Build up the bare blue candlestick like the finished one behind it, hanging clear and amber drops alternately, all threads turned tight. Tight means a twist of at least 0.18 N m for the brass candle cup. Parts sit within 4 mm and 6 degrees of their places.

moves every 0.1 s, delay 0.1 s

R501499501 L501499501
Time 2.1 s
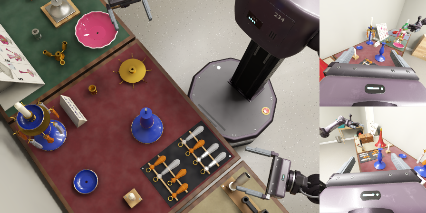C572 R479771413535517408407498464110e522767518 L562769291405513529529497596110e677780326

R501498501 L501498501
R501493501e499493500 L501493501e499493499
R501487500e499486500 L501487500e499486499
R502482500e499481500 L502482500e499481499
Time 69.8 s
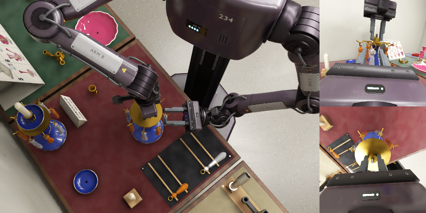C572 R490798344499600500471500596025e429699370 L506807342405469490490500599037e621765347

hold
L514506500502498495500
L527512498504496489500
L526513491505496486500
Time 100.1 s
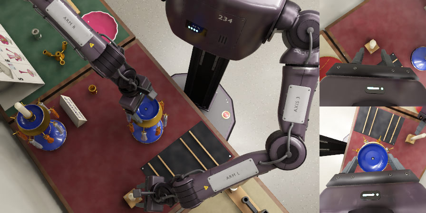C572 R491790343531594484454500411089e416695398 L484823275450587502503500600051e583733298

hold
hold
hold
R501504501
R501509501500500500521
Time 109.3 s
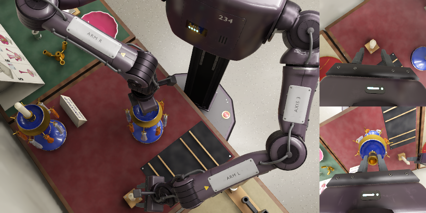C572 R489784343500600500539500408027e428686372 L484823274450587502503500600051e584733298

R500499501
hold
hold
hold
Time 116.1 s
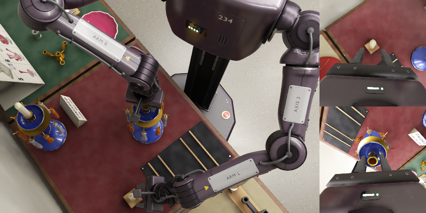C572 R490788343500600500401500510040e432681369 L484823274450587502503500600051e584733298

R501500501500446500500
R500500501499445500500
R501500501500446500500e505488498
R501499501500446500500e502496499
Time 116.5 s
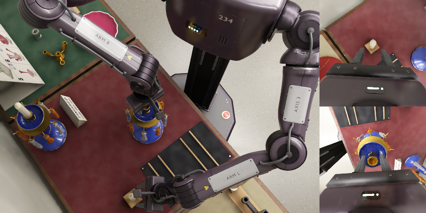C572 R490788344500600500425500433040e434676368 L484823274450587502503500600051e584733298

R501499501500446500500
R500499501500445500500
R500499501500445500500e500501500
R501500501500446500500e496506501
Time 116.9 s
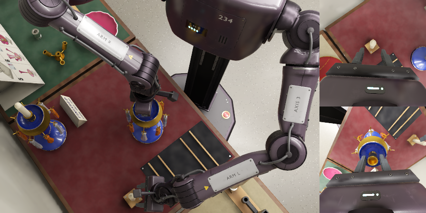C572 R490788343500600500499500400040e436674367 L484823274450587502503500600051e584733298

R501500501500450500500
R500499501500468500500
hold
hold
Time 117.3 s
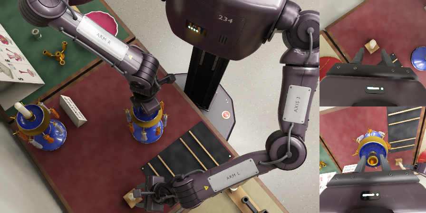C572 R490788344500600500555500416040e436674367 L484823274450587502503500600051e584733298

R501500501500500500460
hold
hold
hold
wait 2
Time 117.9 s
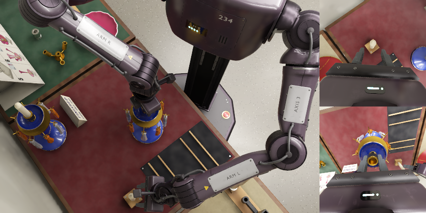C572 R490788343500600500555500417028e436674367 L484823274450587502503500600051e584733298

hold
hold
R501499501500523500500
R501499501500546500500
R501499501500554500500
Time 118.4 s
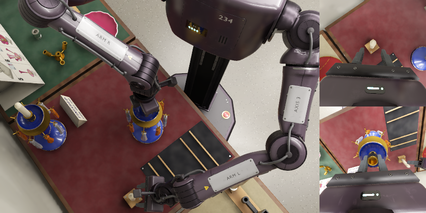C572 R490788344500600500534500406028e435675368 L484823274450587502503500600051e584733298

R501499501500554500500e495509502
R501499501500555500500
R501499501500555500500
R501499501500554500500
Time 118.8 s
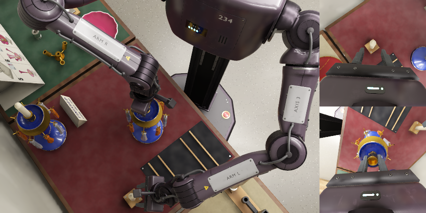C572 R490788344500600500453500412028e433680369 L484823274450587502503500600051e584733298

R501499501500554500500e497508501
R501499501500555500500
R501499501500555500500
R501499501500554500500
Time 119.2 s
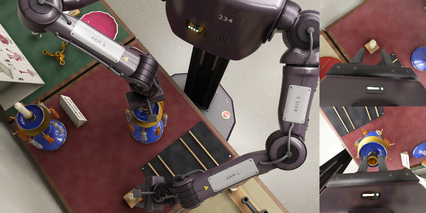C572 R490788344500600500403500475028e431684370 L484823274450587502503500600051e583733298

R501499501500554500500e497507502
R501499501500554500500
R501499501500555500500
R500499501500555500500e497507502
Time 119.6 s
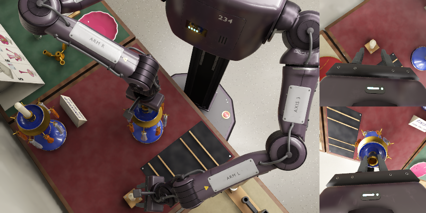C572 R490788344500600500416500554028e429688370 L484823274450587502503500600051e584733298

R500499501500554500500
R501499501500554500500
R500499501500555500500e499505501
R500499501500555500500e500495500
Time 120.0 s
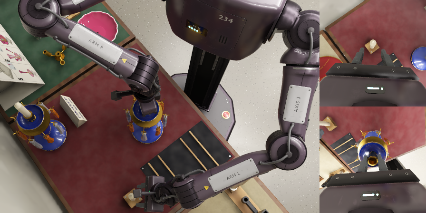C572 R490788344500600500483500598028e428692371 L484823274450587502503500600051e583733298

R501499501500554500500e501495499
R500499501500554500500
R500499501500554500500e499504501
R500499501500555500500e500496500
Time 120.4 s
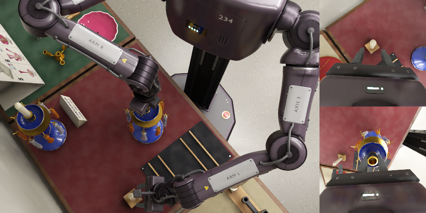C572 R490788343500600500561500580028e428692371 L484823274450587502503500600051e584733298

R501499501500555500500
R501499501500554500500e500503500
R500499501500550500512
R501499501500531500500
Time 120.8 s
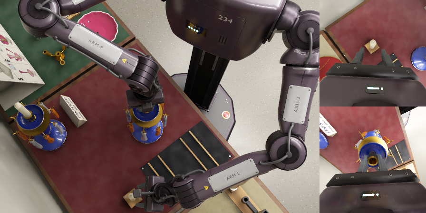C572 R490788343500600500600500510028e428692371 L484823274450587502503500600051e584733298

R501499501500511500500
hold
hold
hold
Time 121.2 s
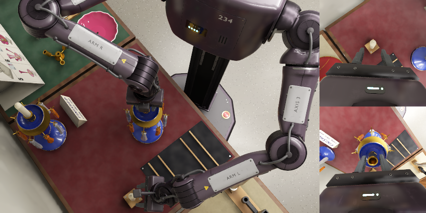C572 R490788343500600500600500491040e428693371 L484823274450587502503500600051e584733298

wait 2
R500500501500477500500
R500500501500454500500e502492498
R501499502500446500500
R502499502500446500500
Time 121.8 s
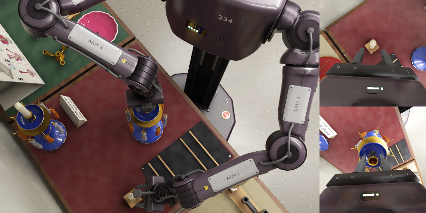C572 R489789343500600500597500525040e428692371 L484823274450587502503500600051e584733298

R501500501500446500500e502492498
R500500501500445500500
R501499501500445500500
R501499501500446500500e503490498
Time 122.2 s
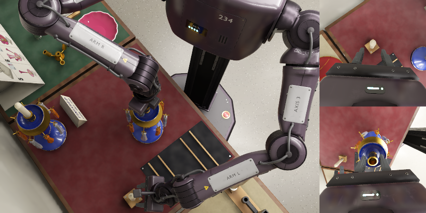C572 R490789344500600500547500588040e429688370 L484823274450587502503500600051e583733298

R501499501499446500500
R500499501499446500500
R500499501500445500500e504490498
R500500501500445500500
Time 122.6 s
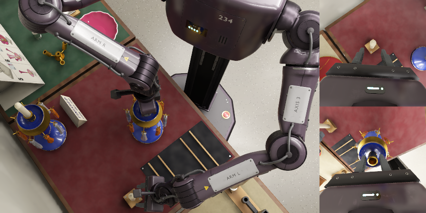C572 R490788344500600500467500594040e430684370 L484823274450587502503500600051e584733298

R501500501500445500500
R501499501500446500500e506490497
R501499501500446500500
R501499501500445500500
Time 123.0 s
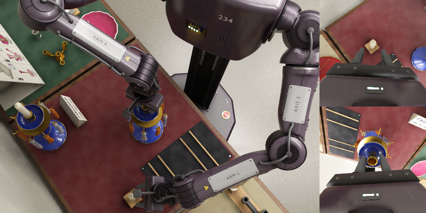C572 R489788344500600500408500539040e433680369 L484823274450587502503500600051e583733298

R501500501500445500500e506490497
R501500501500446500500
R500499501500446500500e500499500
R501499501500445500500
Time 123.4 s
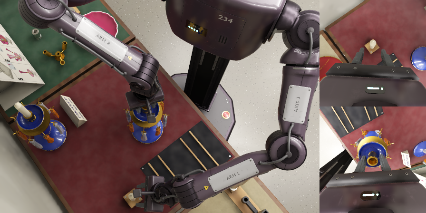C572 R490789344500600500409500458040e435675367 L484823274450587502503500600051e584733298

R500500501500445500500
R500499501500446500500e497502502
R501499501500446500500
R501500501500445500500
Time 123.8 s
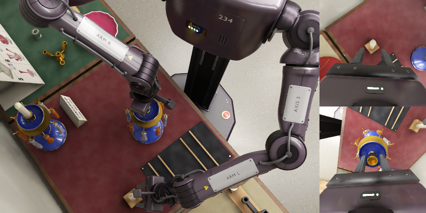C572 R490788343500600500470500405040e435675367 L484823275450587502503500600051e583733298

R501499501500445500500e499502500
R501499501500449500500
R500500501500469500500
R500500501500489500500
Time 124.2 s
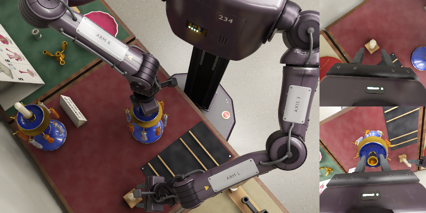C572 R490788344500600500548500412040e435675367 L484823274450587502503500600051e584733298

hold
R501499501500501500460
hold
hold
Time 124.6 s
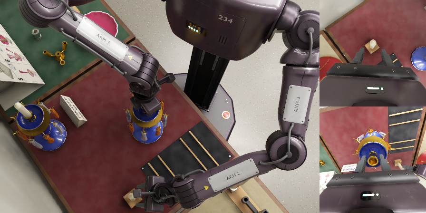C572 R490789344500600500556500417040e436675367 L484823274450587502503500600051e584733298

hold
hold
hold
hold
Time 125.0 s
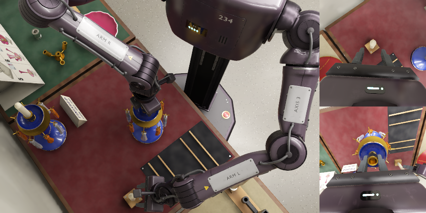C572 R490788343500600500556500417028e436675367 L484823274450587502503500600051e584733298

hold
R500500501500523500500
R500500501500546500500
R500500501500553500500
R500500501500554500500
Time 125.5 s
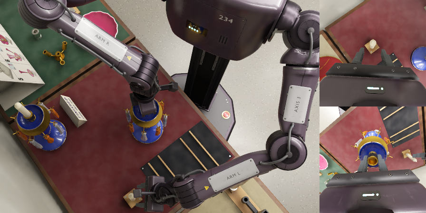C572 R490788344500600500515500401028e434677368 L484823274450586502503500600051e584733298

R500500501500555500500
R500500501500555500500e496509502
R500500501500555500500
R500500501500555500500
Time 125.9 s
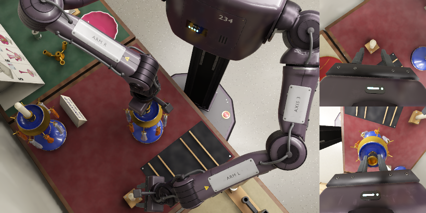C572 R490789344500600500437500422028e432682369 L484823274450586502503500600051e584733298

R500500501500554500500
R500500501500554500500e498508501
R500500501500554500500
R500500501500555500500
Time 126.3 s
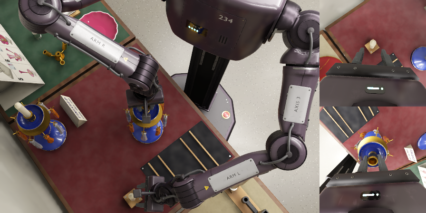C572 R490789344500600500400500493028e430686370 L484823274450586502503500600051e584733298

R500500501500555500500
R500500501500555500500e498506501
R500500501500555500500
R500500501500554500500
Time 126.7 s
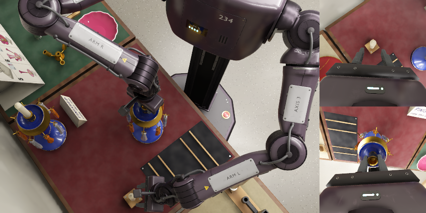C572 R490789344500600500428500570028e429690371 L484823274450586502503500600051e583733298

R500500501500554500500
R500500501500555500500e501497499
R500500501500555500500e502492498
R500500501500554500500
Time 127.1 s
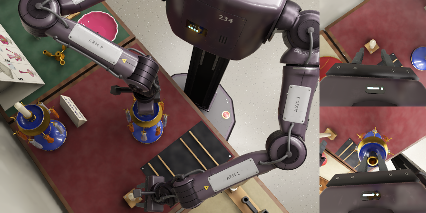C572 R490789344500600500503500600028e428692371 L484823275450586502503500600051e583733298

R500500501500554500500
R500500501500554500500e501498499
R500500501500555500500e502493498
R500500501500555500500
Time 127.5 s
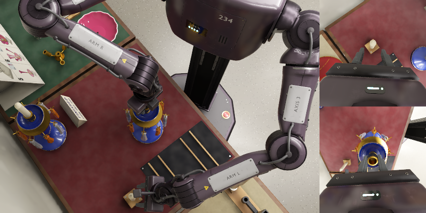C572 R490789343500600500575500566028e428692371 L484823275450587502503500600051e583733298

R500500501500555500500
R500500501500551500512e499506501
R500500501500531500500
R500500501500511500500
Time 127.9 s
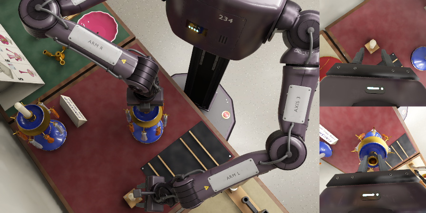C572 R490789343500600500600500495028e428694371 L484823275450587502503500600051e583733298

hold
hold
hold
hold
hold
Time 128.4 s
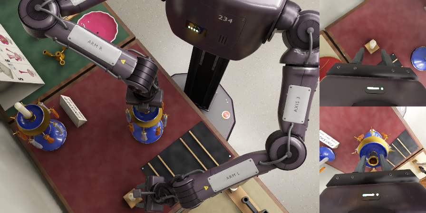C572 R489789343500600500600500491040e428694372 L484823274450587502503500600051e583733298

R501499501500476500500
R501499501500453500500
R501499501500446500500e502492498
R501499501500446500500
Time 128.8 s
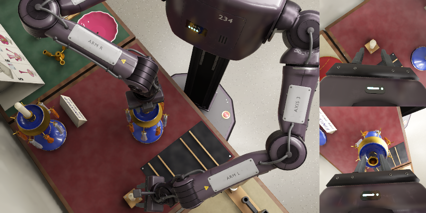C572 R490789344500600500594500535040e428693371 L484823274450587502503500600051e584733298

R501499501500446500500e502491498
R501500501500446500500
R501500501500445500500e502491498
R501500501500445500500
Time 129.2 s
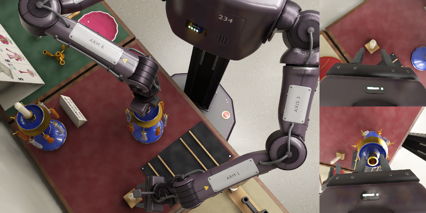C572 R490789344500600500538500593040e429689370 L484823274450587502503500600051e583733298

R501499501500446500500e503490498
R501499501499446500500
R501499501499445500500
R500499501500445500500e505490497
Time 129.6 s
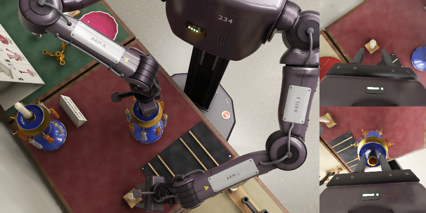C572 R490789344500600500457500590040e430685370 L484823274450587502503500600051e584733298

R500500501500446500500
R501500501500446500500
R501499501500446500500e505490498
R501499501500446500500
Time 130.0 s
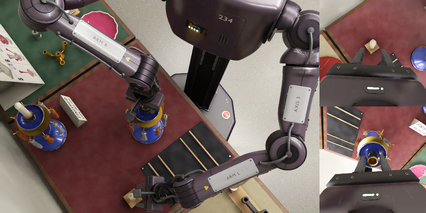C572 R490789344500600500404500529040e432681369 L484823274450587502503500600051e583733298

R501499501500445500500
R500499502500445500500e507489497
R501499501500446500500
R501500501500446500500e499498500
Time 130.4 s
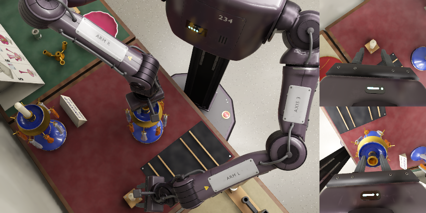C572 R490789344500600500414500449040e435676367 L484823274450587502503500600051e584733298

R500500501500446500500
R500500501500445500500e498499501
R501499501500445500500e497503501
R501499501500446500500
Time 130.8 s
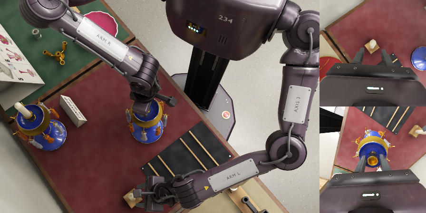C572 R490789344500600500480500402040e436675367 L484823274450587502503500600051e584733298

R500499501500446500500
R501500501500449500500
R501500501500468500500
R501499501500489500500
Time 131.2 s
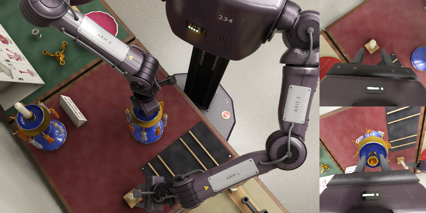C572 R490789344500600500553500415040e437673367 L484823274450587502503500600051e584733298

hold
R500500501500500500460
R500500501
hold
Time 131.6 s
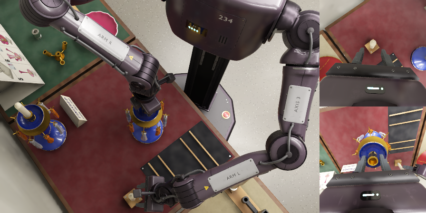C572 R490789344500600500557500418040e437673367 L484823274450587502503500600051e584733298

R501499501
hold
hold
hold
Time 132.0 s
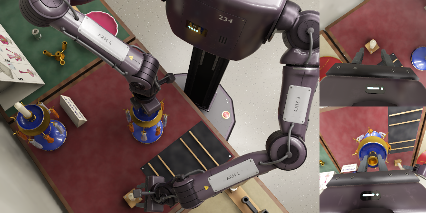C572 R490789343500600500557500418028e437673367 L484823274450587502503500600051e584733298

hold
R501499501500523500500
R501499501500547500500
R501499501500554500500
R501499501500554500500e494509502
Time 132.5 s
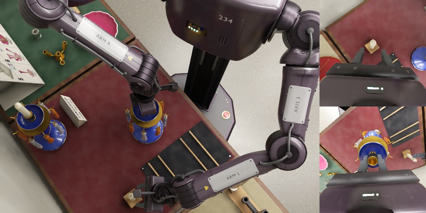C572 R490789344500600500515500401028e435675367 L484823274450587502503500600051e584733298

R501499501500555500500
R501499501500555500500
R501499501500554500500
R501499501500554500500e496509502
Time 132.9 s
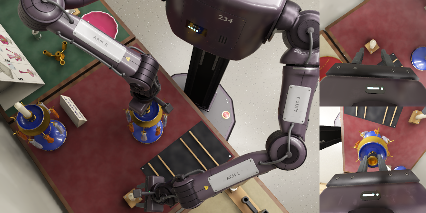C572 R490789344500600500437500422028e433680368 L484823274450587502503500600051e584733298

R501499501500555500500
R501499501500555500500
R500499501500554500500e497508502
R500499501500554500500
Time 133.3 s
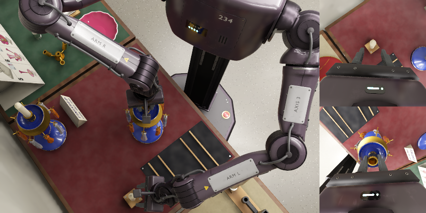C572 R490789344500600500400500494028e431685369 L484823274450587502503500600051e584733298

R500499501500555500500
R500499501500555500500
R500499501500554500500e499507501
R500499501500554500500
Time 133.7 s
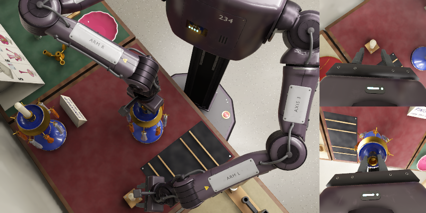C572 R490789344500600500428500569028e429689370 L484823274450587502503500600051e584733298

R500499501500555500500
R500499501500555500500e499508501
R500499501500554500500
R500499501500554500500e500498500
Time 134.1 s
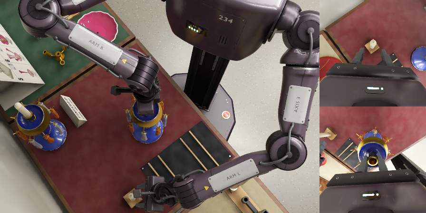C572 R490789344500600500503500600028e428692371 L484823274450586502503500600051e584733298

R500499501500555500500e501494499
R500499501500555500500
R500499501500554500500e498507502
R500499501500554500500e501495499
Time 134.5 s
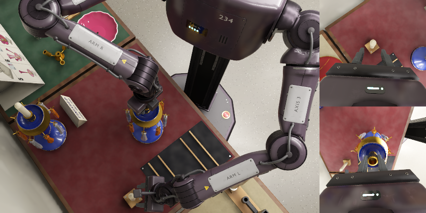C572 R490789343500600500576500565028e428692371 L484823274450586502503500600051e583733298

R500500501500555500500e501494499
R500500502500551500512
R500499502500531500500
R500499502500511500500
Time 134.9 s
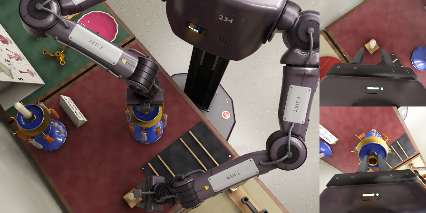C572 R490789343500600500600500495028e428692371 L484823274450586502503500600051e584733298

hold
hold
R501500501
hold
